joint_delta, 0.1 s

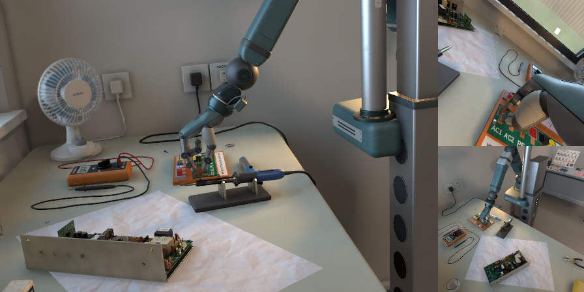R joints -88 30 116 -5 10, 54 553 32, -10 4 -99, 16 99 2, 2, tips 16 35 124, 17 57 124, 7 45 63. Torso joints 491. Base. Camera -1140 653 417, 95 -12 -27, -15 -98 -9

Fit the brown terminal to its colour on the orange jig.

R500502500497500498t501514496i502488496m500500500 B500500500
